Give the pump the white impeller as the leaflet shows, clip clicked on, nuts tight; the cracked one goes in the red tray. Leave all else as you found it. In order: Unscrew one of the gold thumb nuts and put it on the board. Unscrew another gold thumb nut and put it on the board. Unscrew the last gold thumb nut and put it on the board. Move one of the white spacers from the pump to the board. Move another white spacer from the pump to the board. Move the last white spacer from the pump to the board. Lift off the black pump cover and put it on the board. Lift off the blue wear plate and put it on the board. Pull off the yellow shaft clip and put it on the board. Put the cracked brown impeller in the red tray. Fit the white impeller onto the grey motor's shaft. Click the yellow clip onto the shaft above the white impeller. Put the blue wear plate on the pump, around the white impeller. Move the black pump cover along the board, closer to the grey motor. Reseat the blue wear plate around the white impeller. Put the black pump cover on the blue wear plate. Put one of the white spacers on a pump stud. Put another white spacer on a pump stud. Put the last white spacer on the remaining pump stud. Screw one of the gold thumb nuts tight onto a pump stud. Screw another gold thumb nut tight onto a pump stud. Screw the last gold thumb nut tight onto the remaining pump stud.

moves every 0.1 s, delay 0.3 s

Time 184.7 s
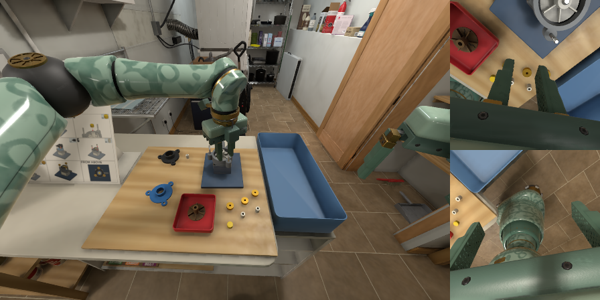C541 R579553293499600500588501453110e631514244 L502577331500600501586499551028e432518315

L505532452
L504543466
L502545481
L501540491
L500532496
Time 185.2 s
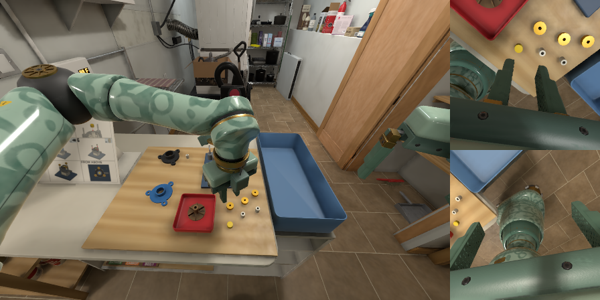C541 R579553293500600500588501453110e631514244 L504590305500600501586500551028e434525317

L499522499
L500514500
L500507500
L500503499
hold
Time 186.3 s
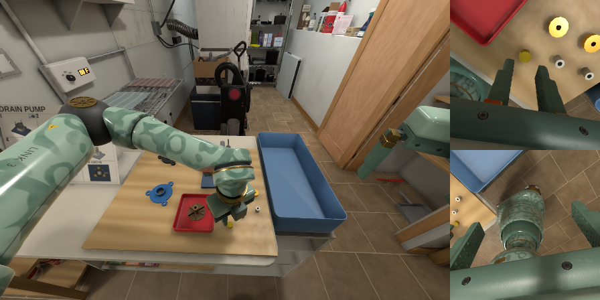C541 R579553293500600500588501453110e631514244 L505606303500600500586500551028e436536318

L500517500
L500510499
L500504499
hold
hold
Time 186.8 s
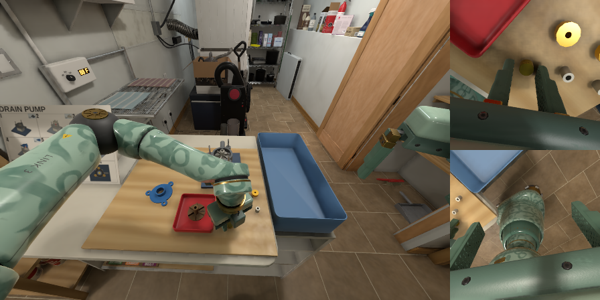C541 R579553293500600500588501453110e631514244 L504616303500600500586500551028e437542318

L500499500499501500481
hold
L500500500500500500500
hold
hold
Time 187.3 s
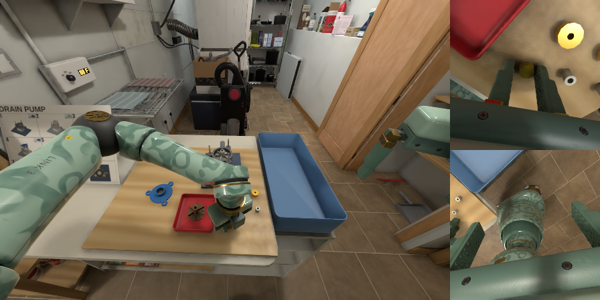C541 R579553293500600501588501453110e631514244 L505617303500600500587501550017e437543318

L500500499
L500501499
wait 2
L499492500
L499481500
L500465500
L500453501
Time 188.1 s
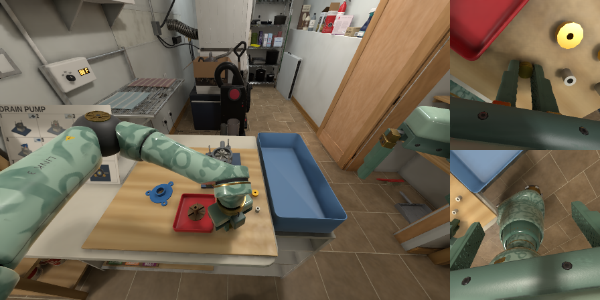C541 R579553293500600501588501453110e631514244 L505617303500600500586500550016e437543318

L500445505
L499443512e493461495
L497450528
L495461543
L494477555
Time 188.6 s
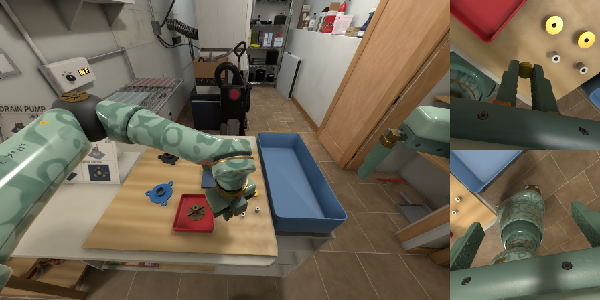C541 R579553293500600500588501453110e631514244 L505598304500600500587500550016e435531318

L493490561
L493498563
L493500562
L493501556502500501500
L494500548
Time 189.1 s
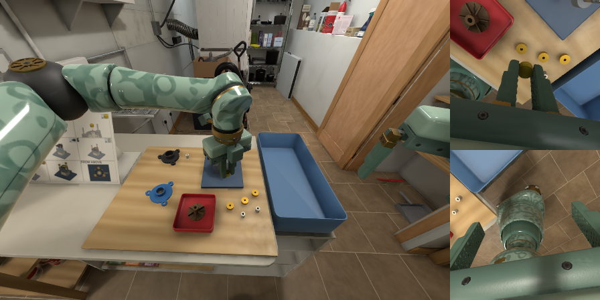C541 R579553293500600501588501453110e631514244 L502581330500600498587501550016e432520315

L495500537
L497501528
L498501518
L499501511
L499500505
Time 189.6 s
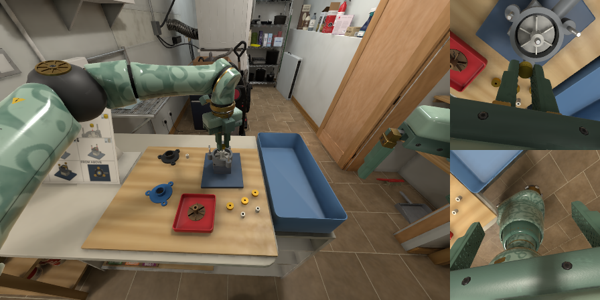C541 R579553293500600501588501453110e631514244 L500580354500600499587500550016e438521316

hold
hold
L500500499
L500502499
L500504499
L500505499
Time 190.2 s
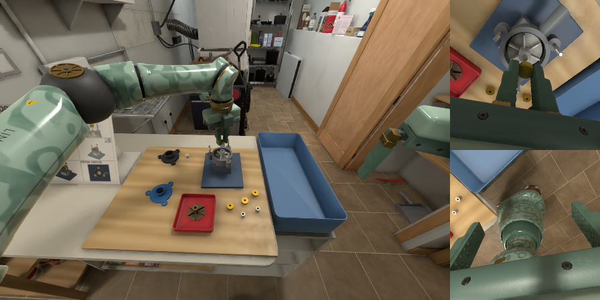C541 R579553293500600500588501453110e631514244 L499581359500600500587500550016e441522317

L500506499
L500506499
L500505499
L500505499
L500505499
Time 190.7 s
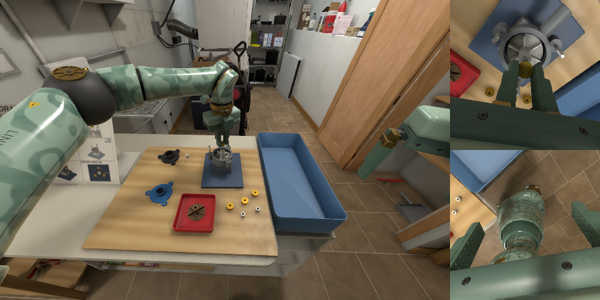C541 R579553293500600500588501453110e631514244 L499583359500600500587500550016e441524317

L500505499
L500505499
L500506500
L500506500
L500505499
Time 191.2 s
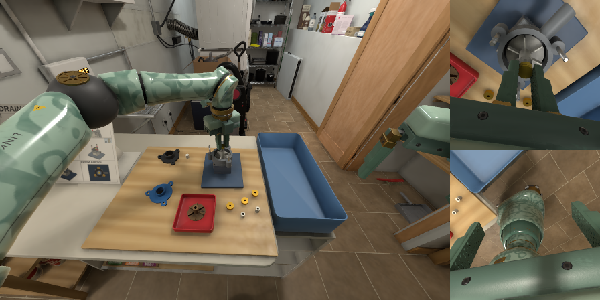C541 R579553293500600500588501453110e631514244 L499586359500600500587500550016e441525317

L500499500
L500497499
hold
hold
hold
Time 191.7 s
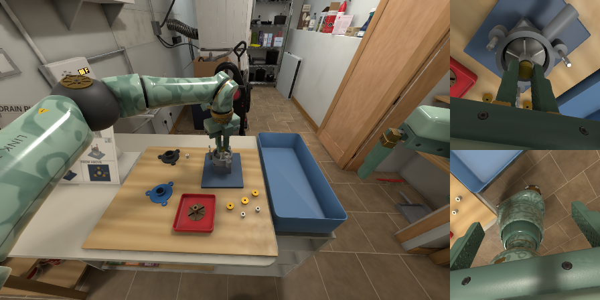C541 R579553293500600500588501453110e631514244 L499588359500600500587500550016e441526317

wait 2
L500500499
L500501499
L500502499
L500502499
hold
L500501499
L500501499
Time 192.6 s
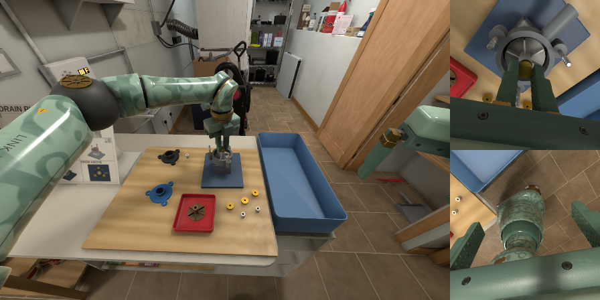C541 R579553293500600500588501453110e631514244 L499589359500600500587500550016e441526317

L500501499
L500501499
hold
L500502499
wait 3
L500501500
hold
L500502500
hold
L499501499
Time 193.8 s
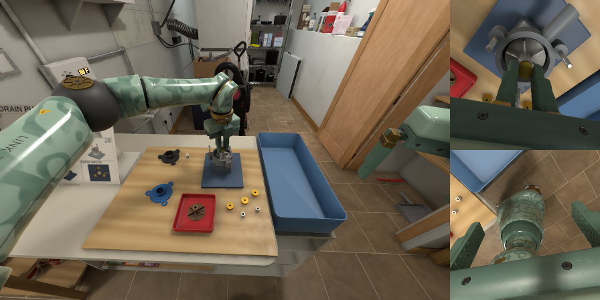C541 R579553293500600501588501453110e631514244 L499589359500600500587500550016e441527318

L499501500
L500502501
L501502500
L501501499
L500502498
hold
L500501498
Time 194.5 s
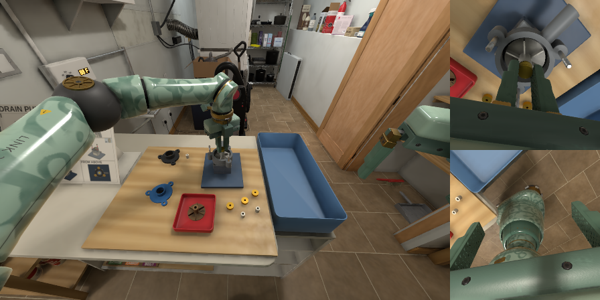C541 R579553293500600501588501453110e631514244 L499589359500600500587500550016e441527318

hold
L499502498
L498501498
hold
L499502499
L498502500
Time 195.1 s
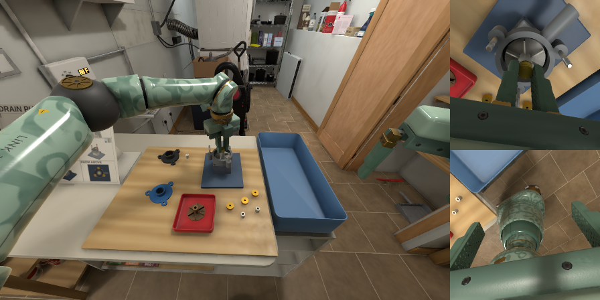C541 R579553293500600500588501453110e631514244 L499589359500600500587500550016e440527317

hold
L499501501
L500502501
L500502501
L501502501
L502501501
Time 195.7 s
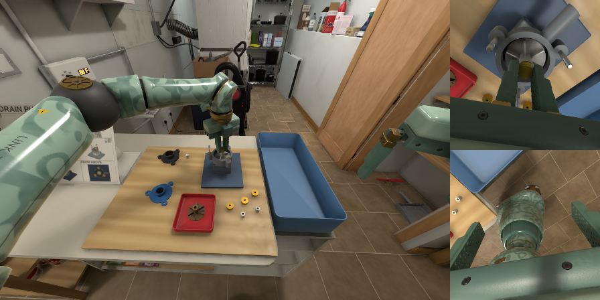C541 R579553293500600501588501453110e631514244 L499589359500600500587500550016e441527318

L502502500
L502502500
L503501499
hold
L503502498
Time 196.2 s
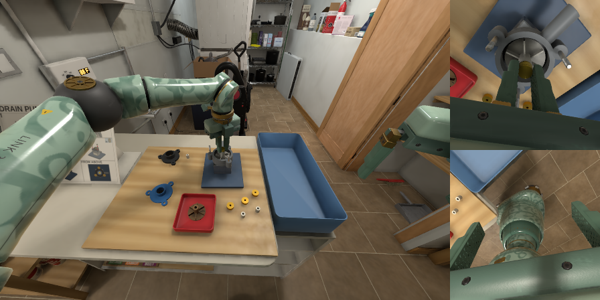C541 R579553293500600501588501453110e631514244 L499589360500600500587501550016e442527318

L503502497
L502501497
L501501498
L500501498
L499501499
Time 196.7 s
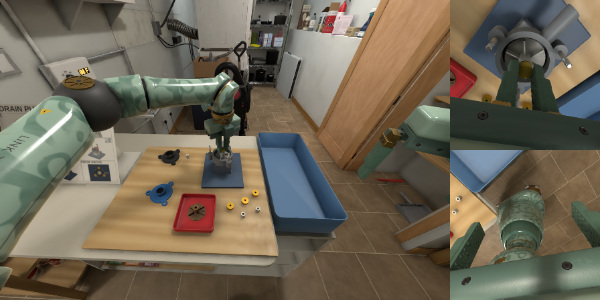C541 R579553293500600500588501453110e631514244 L499589359499600500586500550016e442526317

L498501500
L498502500
hold
L499502501
hold
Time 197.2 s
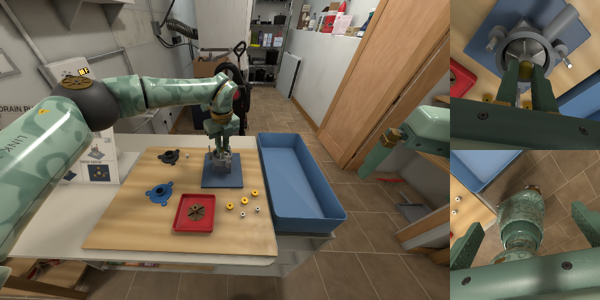C541 R579553293500600501588501453110e631514244 L499589359500600500587500550016e441527317

L498501500
L498502499
L497502499
L496502499
L495501499
hold
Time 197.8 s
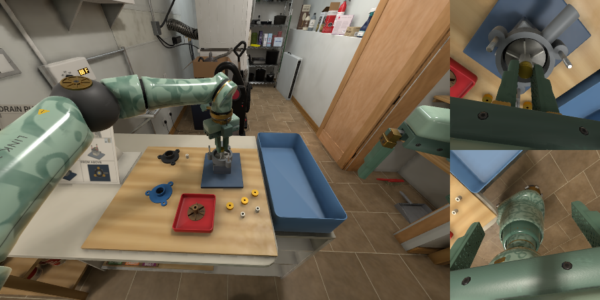C541 R579553293500600500588501453110e631514244 L499589359500600500587500550016e440527317

L497502499
L498502500500499500500
L499503500
L499502500500500500500
L500501501500500500500
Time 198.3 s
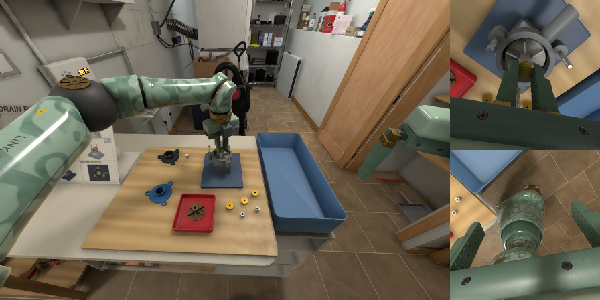C541 R579553293500600501588501453110e631514244 L499589359501600500587499550016e440527318

L500499501
L501500501
hold
L500501500
L502502501
L504501501
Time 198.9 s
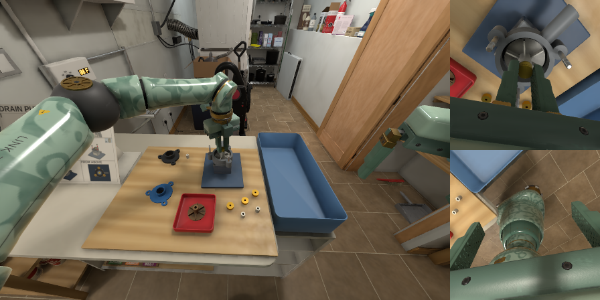C541 R579553293500600501588501453110e631514244 L499589360501600500586499550016e441527318

hold
L503502500
L501502499
L501501499500500500500
L501501499499500501500
hold
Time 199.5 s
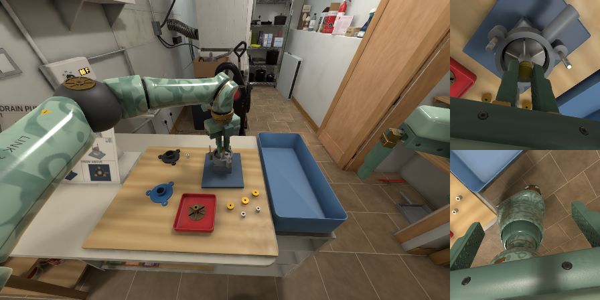C541 R579553293500600501588501453110e631514244 L499589360500600500586500551016e441527318

L498501501
L498499502
L499498502
L499498503
L499500503
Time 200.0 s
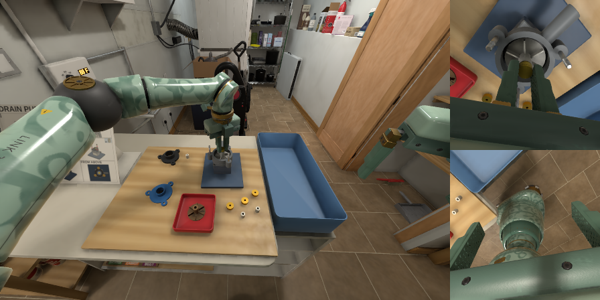C541 R579553293500600501588501453110e631514244 L499589359500600499586501550016e441527318

L498501503
L498502503
L498503503
L498503504
hold
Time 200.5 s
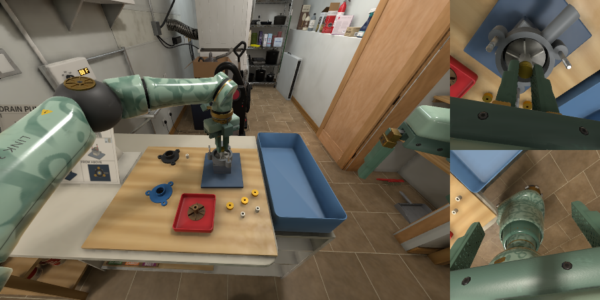C541 R579553293500600501588501453110e631514244 L499589360500600498586501550016e441527318

L498502504
L499502502
L499502501
L499502500
L499502499
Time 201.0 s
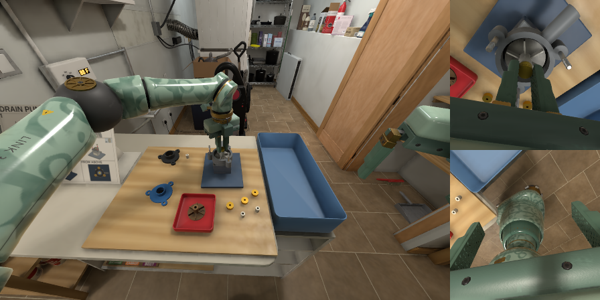C541 R579553293500600501588501453110e631514244 L499589360500600498586501550016e442527318

hold
L500502498
hold
L500501499
hold
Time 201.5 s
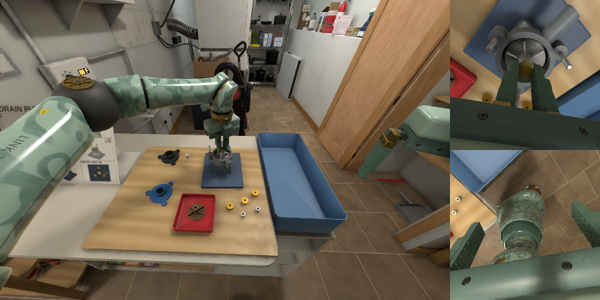C541 R579553293500600500588501453110e631514244 L499589359500600499586500551016e441527318

L500502500
L501502501
L502502501
hold
L502501501
L504501502
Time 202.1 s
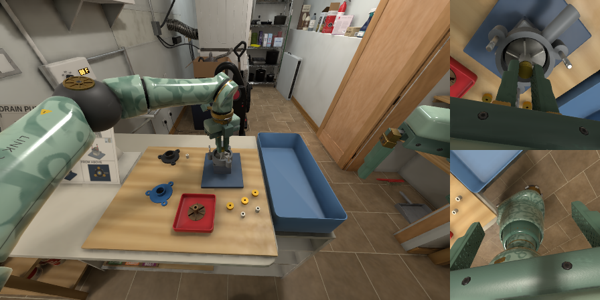C541 R579553293500600501588501453110e631514244 L499589360500600499586501551016e442527318

L505502502
L505502501
L503501500
L502501499
L500502499
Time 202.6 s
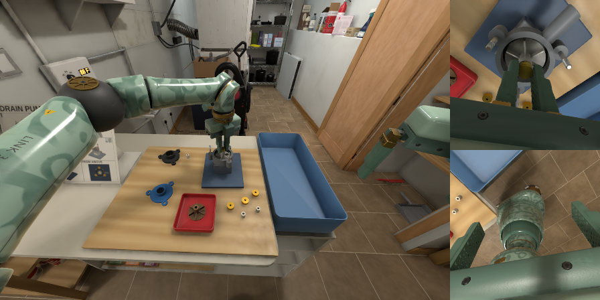C541 R579552293500600501588501453110e631514244 L500589360499600498586502551016e444527318

L499501498
L498501498
L498502499
hold
hold
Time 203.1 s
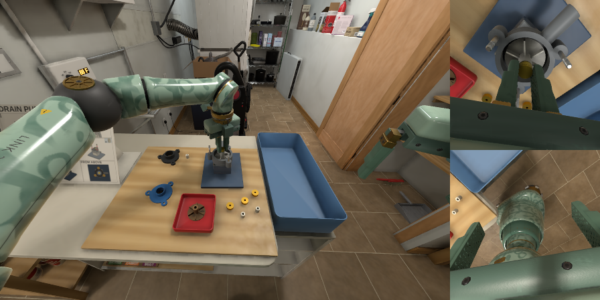C541 R579553293500600501588501453110e631514244 L499589359500600500586501551016e441527318

hold
L499501500
L499502499
L499502498
L500502497
L501502497
L501501496
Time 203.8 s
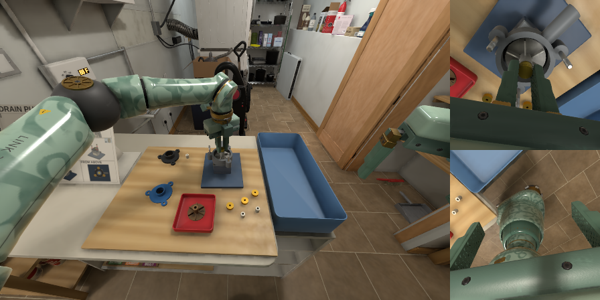C541 R579553293500600501588501453110e631514244 L499589359500600500586500550016e441527317

L501501494
hold
hold
L501499496
L501498497
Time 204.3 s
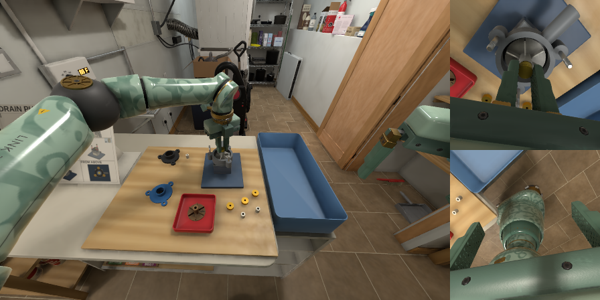C541 R579553293500600500588501453110e631514244 L499589359500600501586500551016e441526317

L501499499
L501500500
L500501500
L500502499
L500503499
